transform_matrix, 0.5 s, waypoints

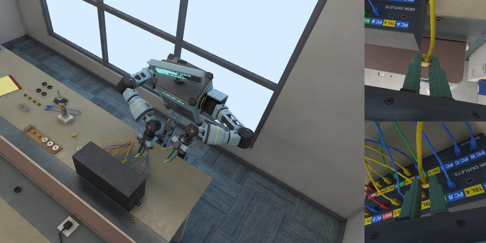R 560 37 187, 45 -12 -88, 25 97 0, 13. L 550 242 295, 73 -17 -66, 23 97 0, 13. Base. Camera 1348 673 1568, -62 -30 -72, -55 83 12
right matrix: -0.856 0.253 0.451 0.560 0.223 0.968 -0.119 0.037 -0.466 -0.001 -0.885 0.187; gripper: 0.013
left matrix: -0.647 0.228 0.728 0.550 0.150 0.974 -0.171 0.242 -0.748 -0.002 -0.664 0.295; gripper: 0.013
base: 0.000 0.000 0.000

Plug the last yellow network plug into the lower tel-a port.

right matrix: -0.726 0.036 0.686 0.610 0.023 0.999 -0.028 0.035 -0.687 -0.004 -0.727 0.137; gripper: 0.000
left matrix: -0.697 0.036 0.716 0.553 0.021 0.999 -0.029 0.223 -0.717 -0.005 -0.697 0.193; gripper: 0.000
